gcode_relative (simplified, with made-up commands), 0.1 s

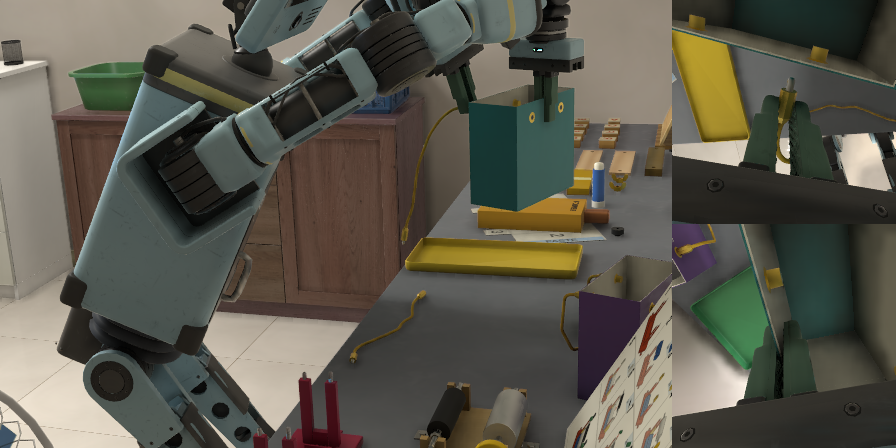R 592 -50 376, 1 0 -100, -79 61 0, 3. L 469 1 388, 27 12 -96, -58 -77 -26, 10. Base. Camera 388 -1720 714, -8 95 -29, 100 7 -5

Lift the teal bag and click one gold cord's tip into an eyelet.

T1 G91 G1 X0.0 Y0.0 Z0.0 A0.0 B0.0 C0.0 S0.3
T2 G91 G1 X0.6 Y-4.2 Z-0.7 A0.0 B0.0 C0.0 S0.0
